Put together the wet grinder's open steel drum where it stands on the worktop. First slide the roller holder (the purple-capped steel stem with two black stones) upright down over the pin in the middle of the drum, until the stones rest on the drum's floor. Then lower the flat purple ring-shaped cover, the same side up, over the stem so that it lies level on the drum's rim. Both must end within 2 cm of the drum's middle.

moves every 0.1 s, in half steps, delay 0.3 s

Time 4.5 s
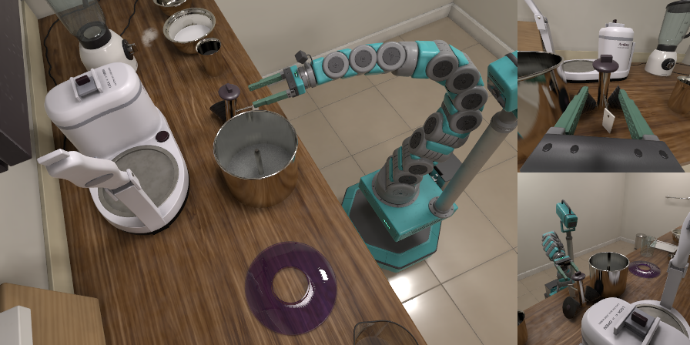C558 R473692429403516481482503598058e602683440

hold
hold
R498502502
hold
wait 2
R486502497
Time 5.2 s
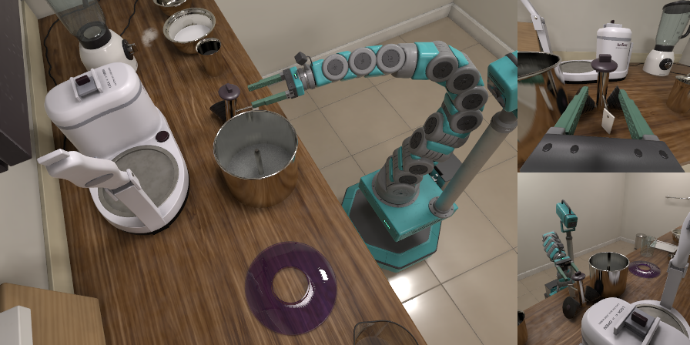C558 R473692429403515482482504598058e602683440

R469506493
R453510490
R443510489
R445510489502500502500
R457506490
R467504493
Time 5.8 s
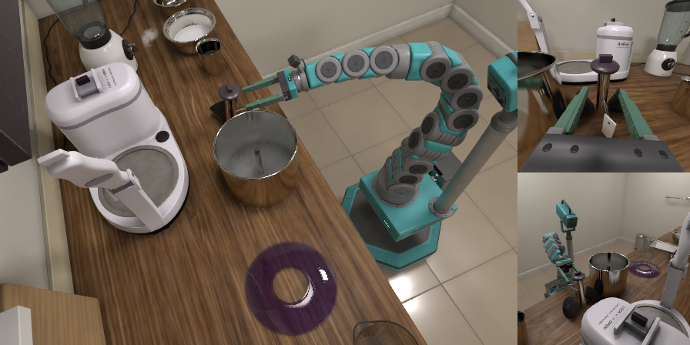C558 R465694428403516482482504598058e592683440

R473506494
R486504497
hold
hold
R500498500500500500460
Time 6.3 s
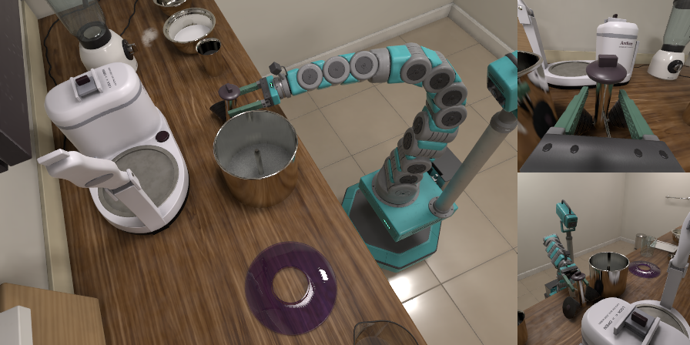C558 R455696425403515482482502598058e584683440

R500500500500500500460
R500500502500500500460
R500498502500500500460
R500500500500500500460
R500500500500500500465
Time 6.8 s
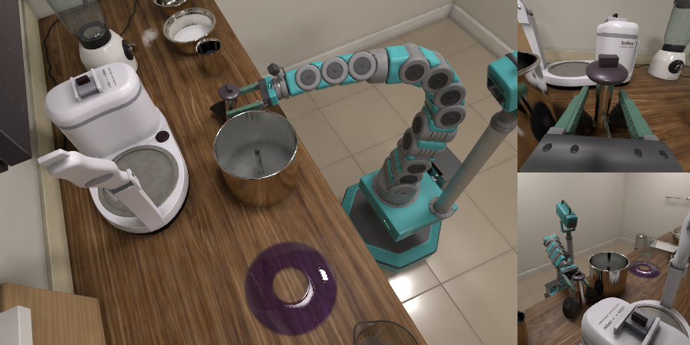C558 R455696425403515482482502598049e584683440

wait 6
R500498502
hold
hold
R493486509502500496500
R483472516503500490500
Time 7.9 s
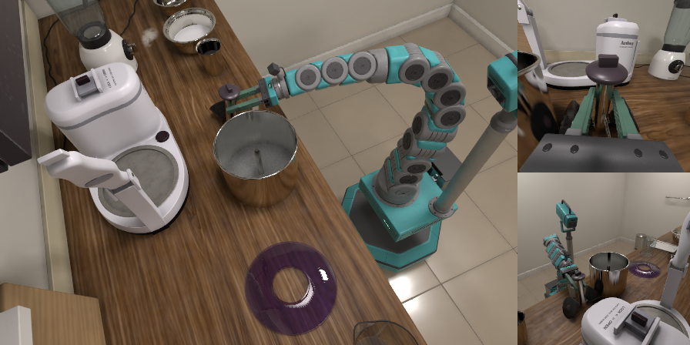C558 R455695425403515481482503598030e584683440

R480450522505502490500
R484438524507502489500
R498418528505504493500
R515404533504506500500
R525398534
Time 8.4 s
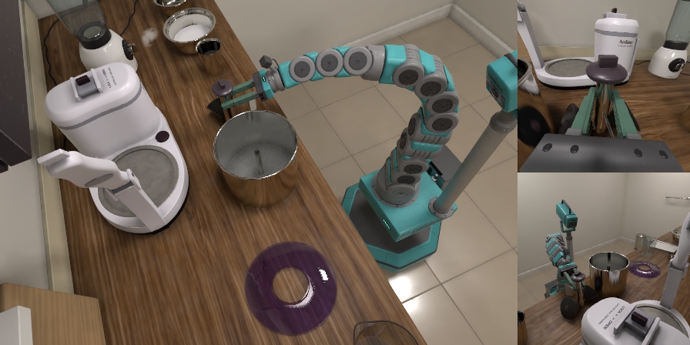C558 R451690428405526482482502598030e576678432

R529396534501504506500
R532396523
R535398505
R538412473499494506500
R539430442499486506500
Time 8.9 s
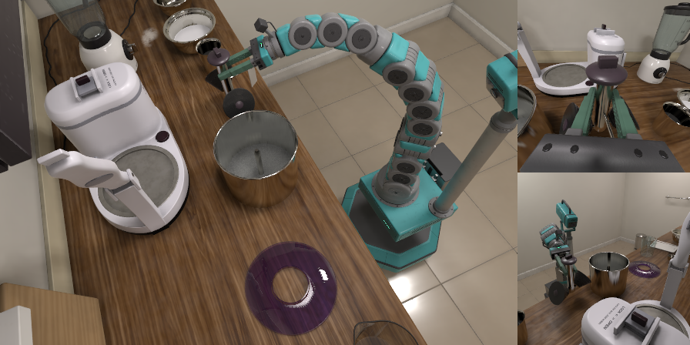C558 R455667437406530486486500599030e574672432

R539448416499480506500
R536466402500478504500
R535480397500478504500
R533488395500478504500
R533492397500478502500
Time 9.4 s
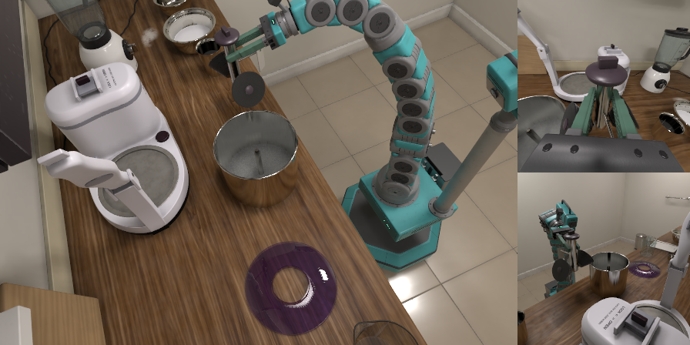C558 R464651423407529476475500597030e575670431

R529496399500478500500
R526498403500478502500
R526498409498480502500
R522496432498484502500
R516492454500490502500
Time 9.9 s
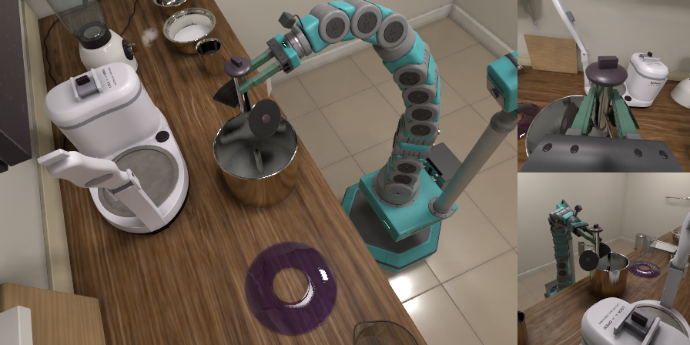C558 R472650394414529457455500589030e579669423

R508492481500494502500
R506492497
hold
hold
hold
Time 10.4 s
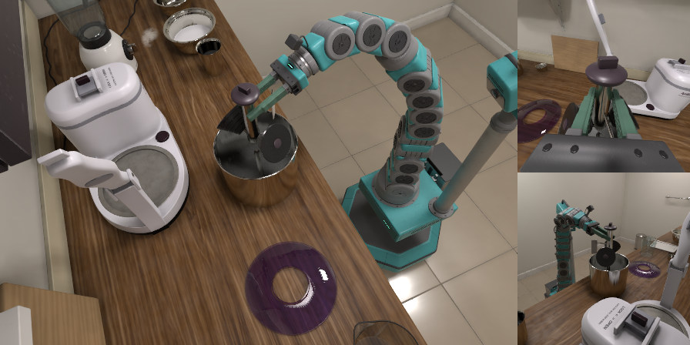C558 R475651379419529448446500584030e579669421

hold
R502492504
hold
R502492504
hold
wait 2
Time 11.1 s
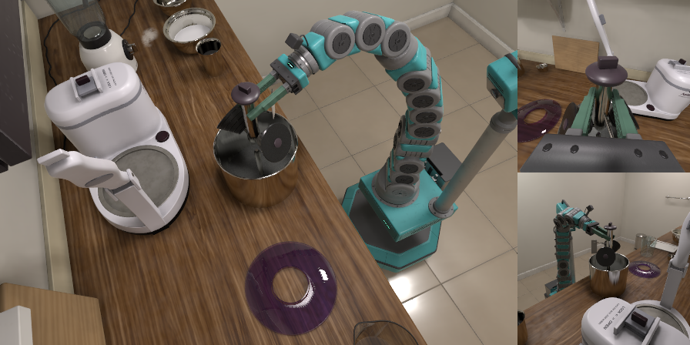C558 R476651379419528448446500584030e579669421

R502512502
R502532500
R504544500
R506550501
R502542504500502498500
R504532504
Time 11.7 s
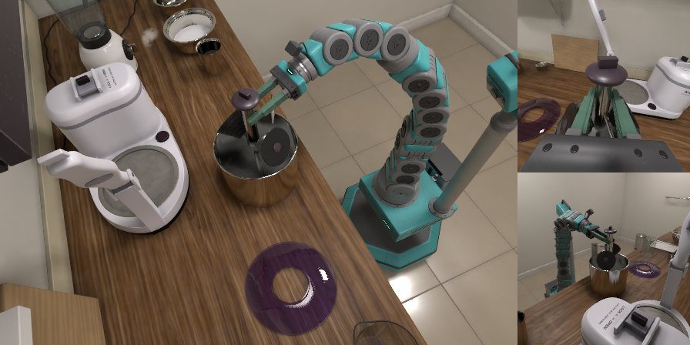C558 R475658379419528448446500584030e584671420

R504526504
R504524504
R504530502503500494500
R502530502507500489500
R502528504509498485500
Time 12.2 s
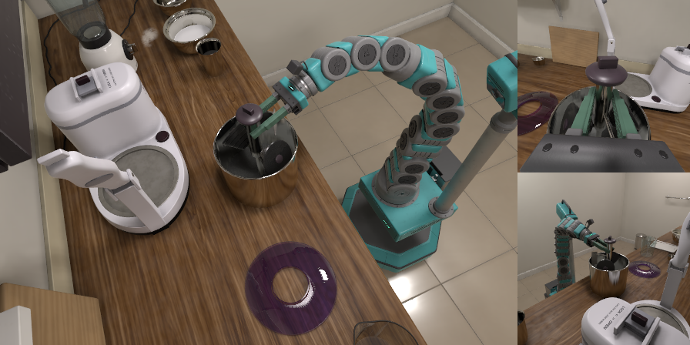C558 R475669379419528449446500584030e588673420

R505526506512498481500
R503526506514500479500
R502524504514502481500
R506526503512500481500
R507526505512500479500
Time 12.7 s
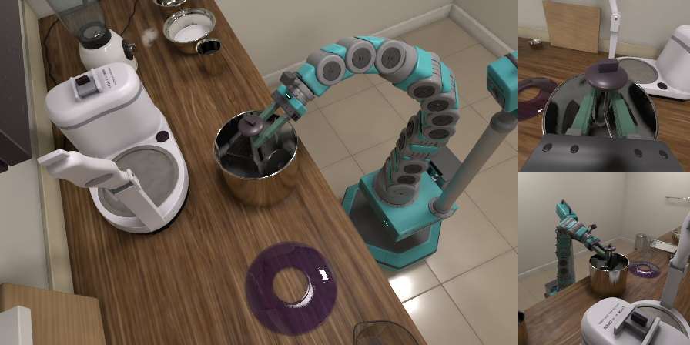C558 R475678379425544451446500584030e585672418

R503524508512500479500
R505524506514500481500
R507520505511500485500
R505518506507500489500
R504514504
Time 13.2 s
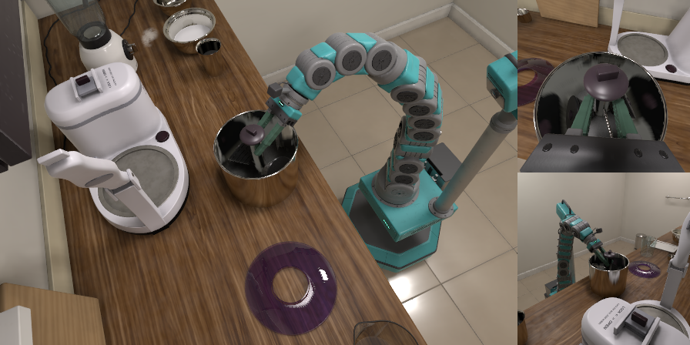C558 R476688379436565460446500584030e573672414

R504510504
R504502504
hold
hold
R502492504498500502500
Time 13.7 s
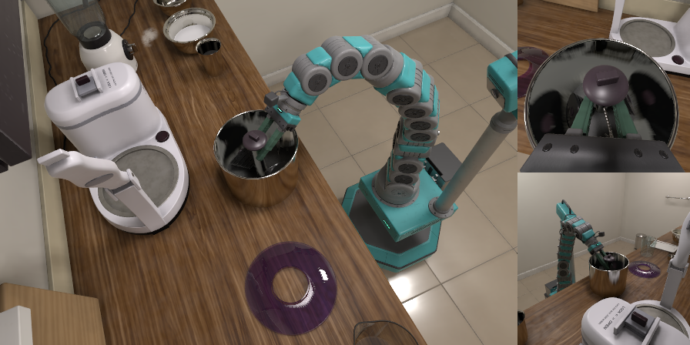C558 R476692380439569462446499584030e572672413

hold
hold
hold
R504492504
hold
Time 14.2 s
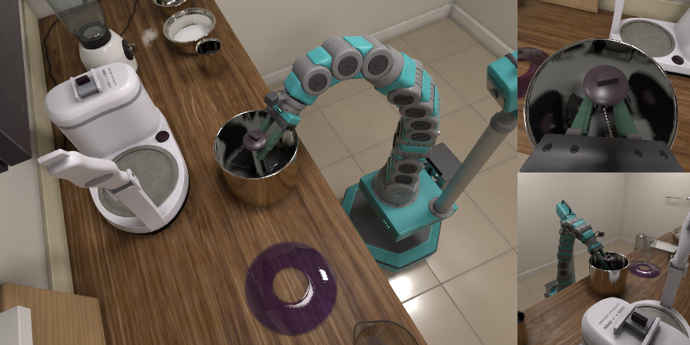C558 R476692380439569461446499584030e573672413

hold
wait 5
R502498502500500500514
hold
hold
hold
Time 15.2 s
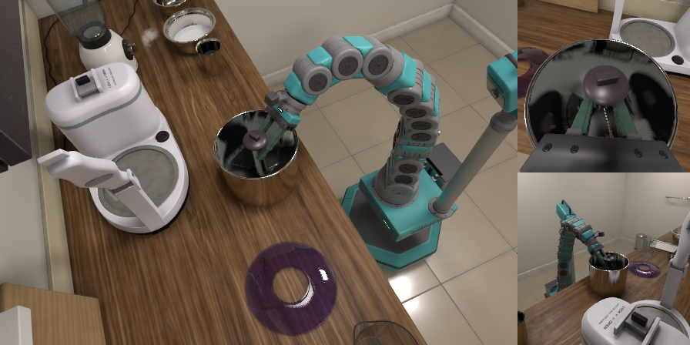C558 R476692380438569461446499584030e573672413

hold
hold
hold
R509494509502500496500
R520484516
R532464525500500498500
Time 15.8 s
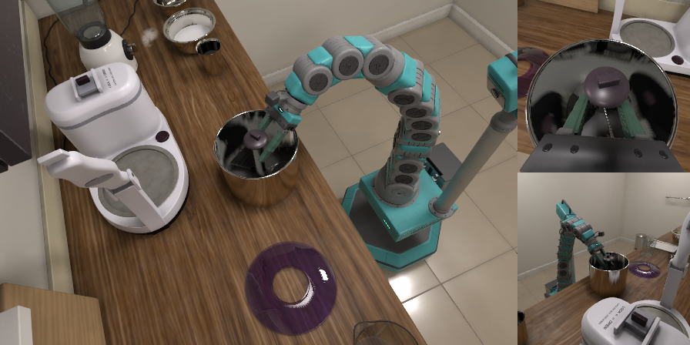C558 R477692380438569461446499584044e573672413

R547444530
R557438527498498500500
R558436515496494504481
R553444483493490507500
R544454448489486511500
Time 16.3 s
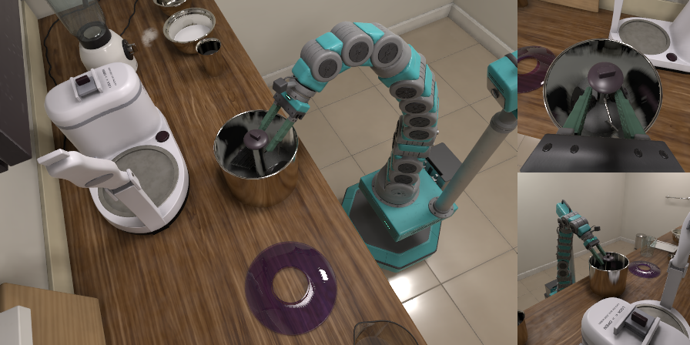C558 R485683385440570462446500584044e576669419

R535468423487482515500
R528480405483480518500
R519498400485482515500
R511512401487484515500
R500528404491486511500
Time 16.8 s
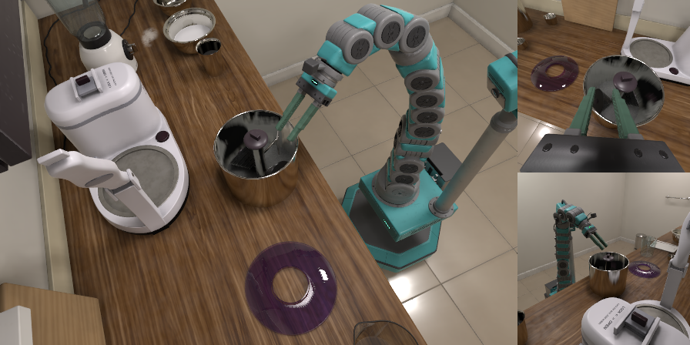C558 R498671373439560448436501577025e587668418

R492540410493490507500
R485552417494492505500
R483558421498494504500
R479564426500496502500
R478566428500496502500
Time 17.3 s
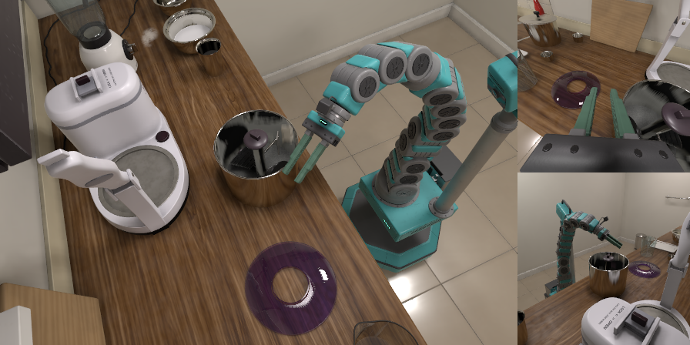C558 R498678346441548435426501568025e590673407

R476568432500496500500
R474570434502498498500
R476566436
R479562442502498500500
R482550455
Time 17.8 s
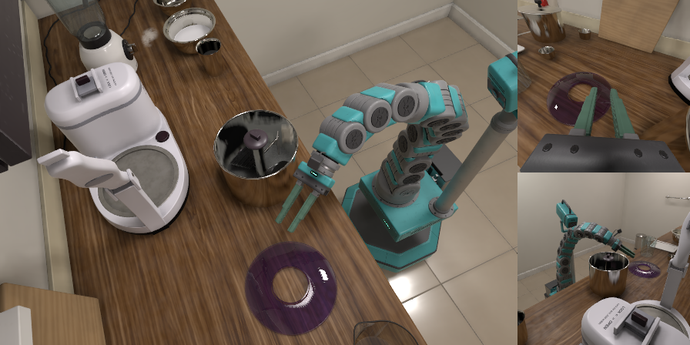C558 R492696325444548433423501564025e585679394

R485534471500500498500
R495518486
hold
hold
hold
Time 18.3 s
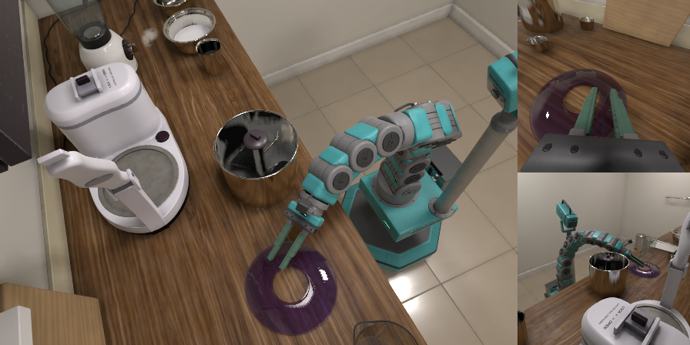C558 R487710312445550433423501564025e579684387

R497508494500500502500
R495520488498500504500
R495524488e503514486
R495522492
R500520496
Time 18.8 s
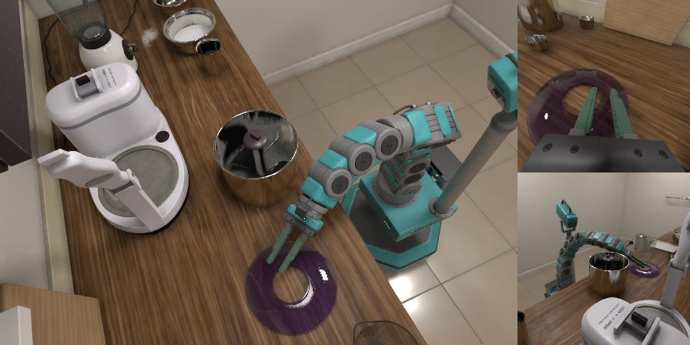C558 R487712310445549433423500564025e579685386

R502516502
R500508504
hold
hold
R500498502500500500476
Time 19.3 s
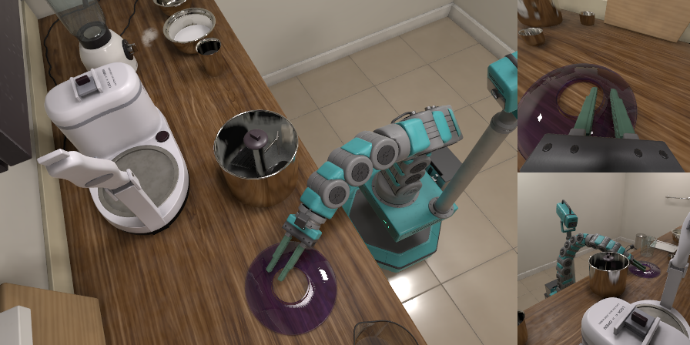C558 R486718308444548432423500564025e579687384

hold
hold
hold
hold
hold
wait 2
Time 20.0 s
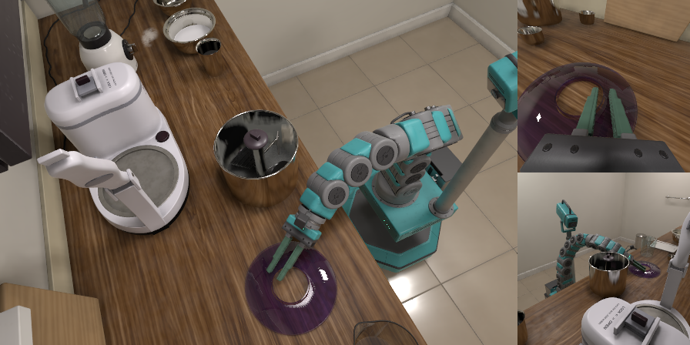C558 R486718308444548433423500564011e579687384

hold
hold
R505482508
R507460513
R510436523498502502500
R511420531496500502500
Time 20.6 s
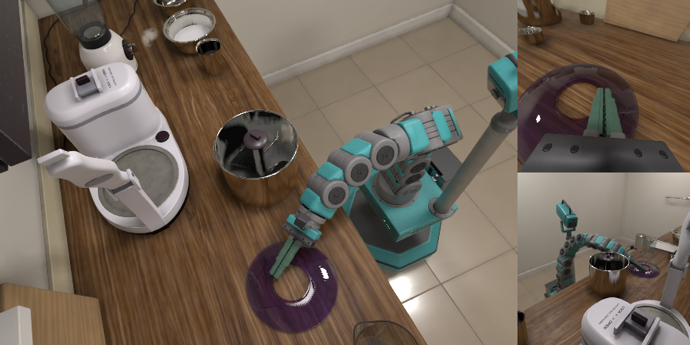C558 R486717309444548433423500564002e579686384

R508408539494500503500
R502408548494500503500
R500404548494500505500
R500408550494500505500
R499410554494502505500
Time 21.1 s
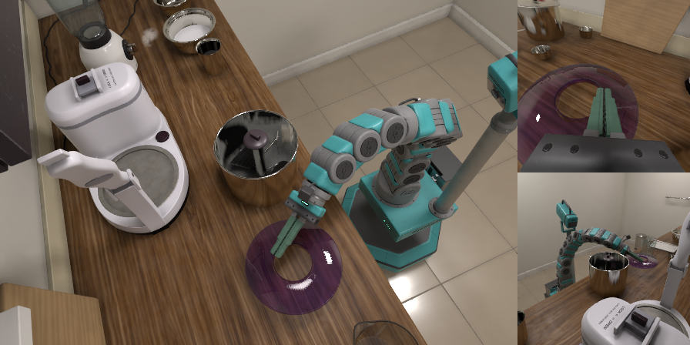C558 R488695318442545432423500564002e581680391

R496414563494502505500
R490422571
R483438582498502500500
R476452588498504500500
R472466595500506498500
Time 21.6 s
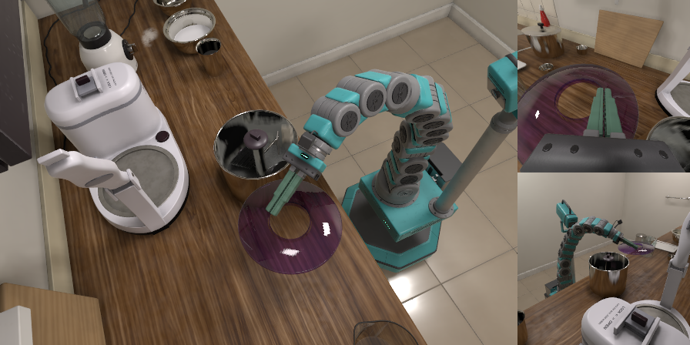C558 R487672334440541431424499565002e577673403

R470478597502506498500
R467492599504504496500
R464500598504504496500
R463502600504506496500
R466506595504506496500
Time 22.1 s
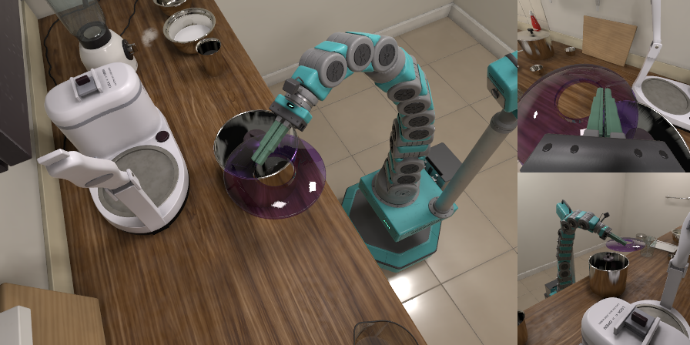C558 R479664360438543434427500568002e569671419

R468502589504506498500
R476504568504504498500
R482502548502502498500
R494498525
hold
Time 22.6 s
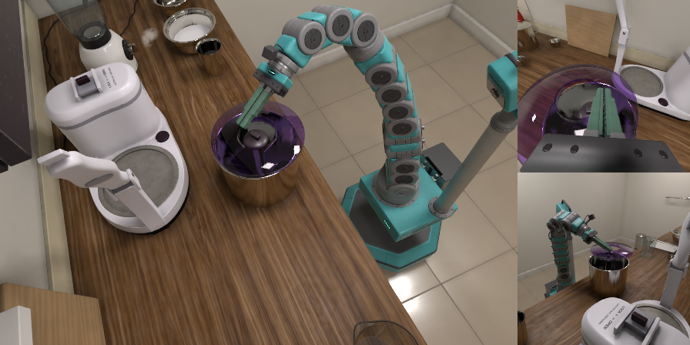C558 R470665385437547439430499572002e559673432

hold
hold
hold
hold
R502498500
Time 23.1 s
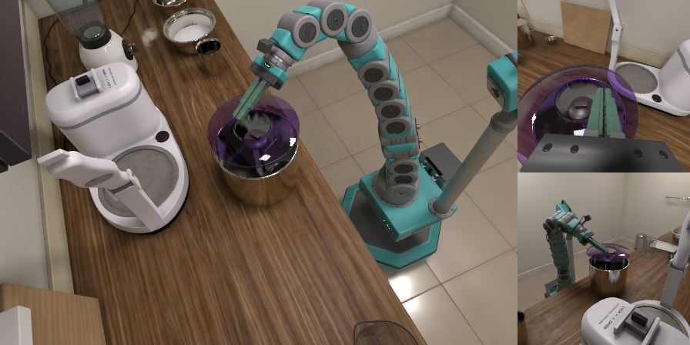C558 R469665387436548439431499572002e557673434

hold
R502498500
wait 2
R498512502500500498500
R494526503
R498534502500500498500
R502536502
R502534502
R502528502
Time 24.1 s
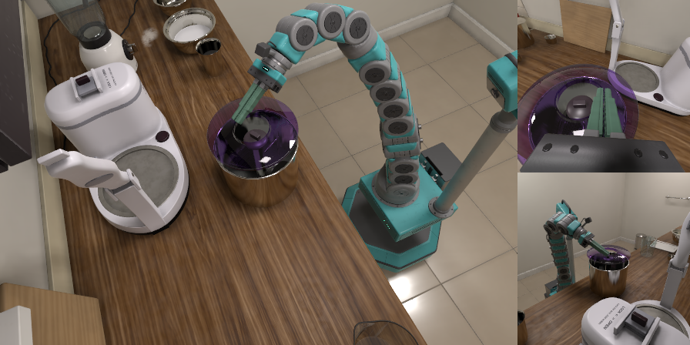C558 R468669387437548439430500572002e560673433

R502516502
R502514502
R504508502
R504504500
R502502498
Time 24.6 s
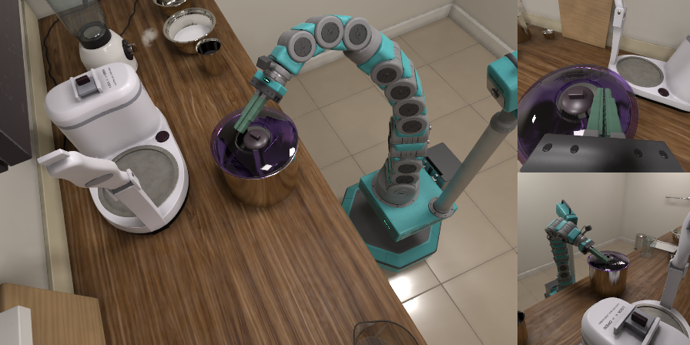C558 R468678387437548439431500572002e565673432

R502502498
R502502500
hold
R500504500
hold
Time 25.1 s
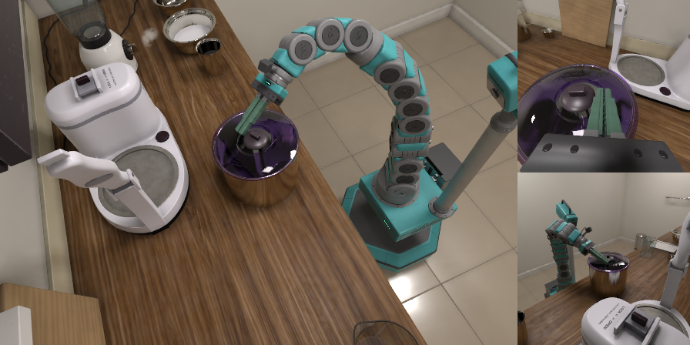C558 R469679387437548439431500572002e566673432

hold
R500498500
hold
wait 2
R502500502500500500510
hold
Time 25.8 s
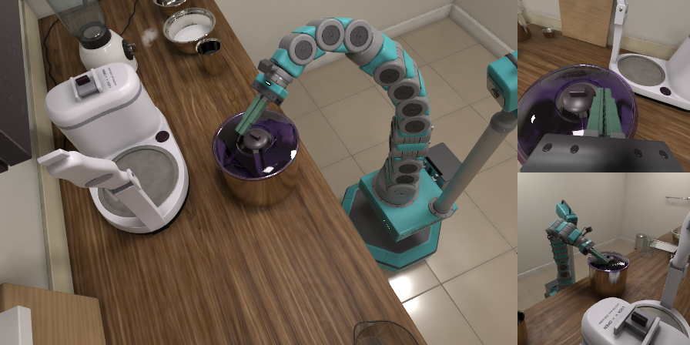C558 R469678387437548439431500572002e566673432

hold
R500500502500500500500
hold
hold
R504498498
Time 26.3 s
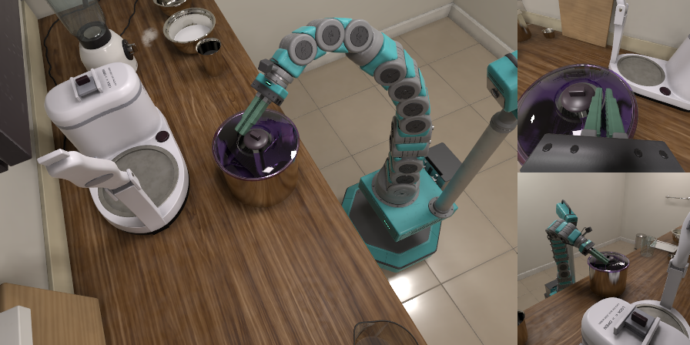C558 R468679387437548439431500572010e566673432

R504490498
R506474499
R517460511
R529456528500500500540
R544458544498500500540
R559462557498500502540
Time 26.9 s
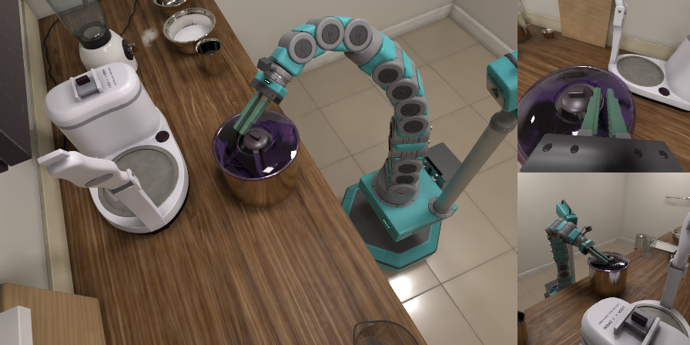C558 R469675387437548439431500572012e565673433

R568466564496500504540
R566472562496498504540
R553478552498498502540
R537486537498500502540
R520492520498500500538
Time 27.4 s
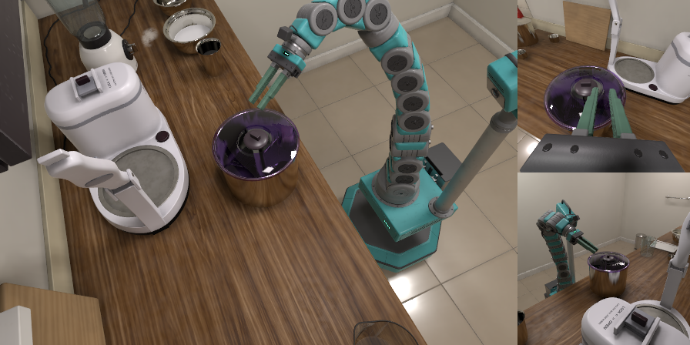C558 R482666399436546439431500572025e574671440

R507496507500500500500
hold
hold
hold
hold
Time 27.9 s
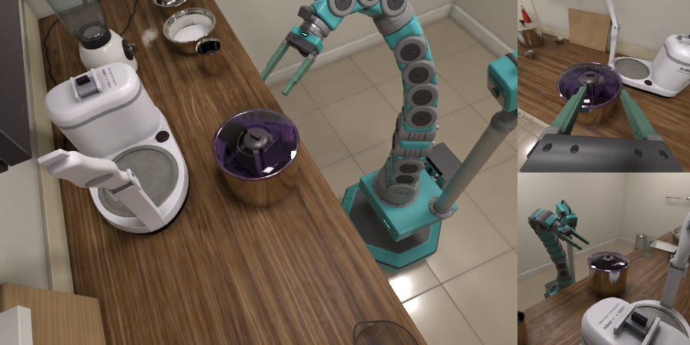C558 R491662408435544438431500572074e581671446

hold
hold
hold
R498498500
hold
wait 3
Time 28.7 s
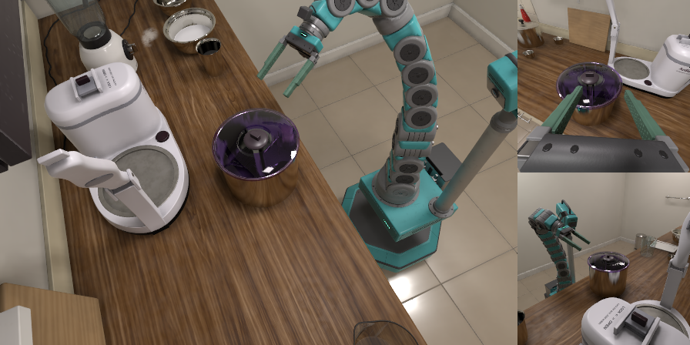C558 R490662408435544438431500572080e581671446

hold
hold
hold
hold
hold
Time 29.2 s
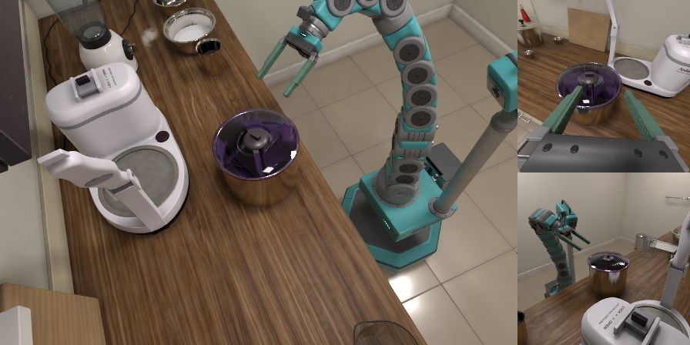C558 R490662408435544438431500572080e581671446

hold
hold
hold
hold
hold
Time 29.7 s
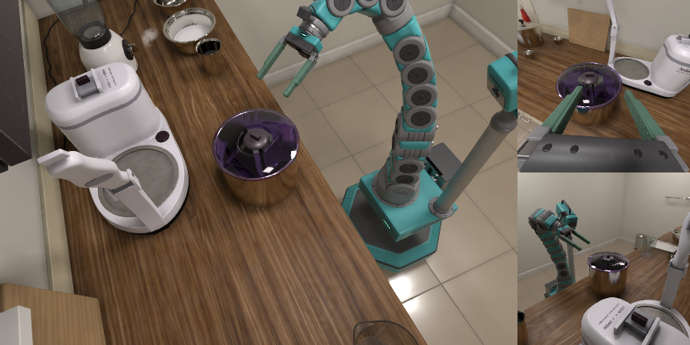C558 R490662408435544438431500572080e581671446

done
